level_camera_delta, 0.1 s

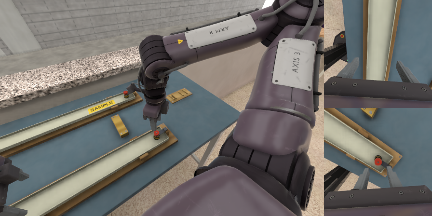R -23 404 325, 0 100 0, 30 0 95, 42. L -379 411 85, 0 100 0, -56 0 83, 92. Base. Camera 524, 0 70 71, 100 0 0

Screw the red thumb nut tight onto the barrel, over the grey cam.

R499488500500500500500 L499500500 B500500500
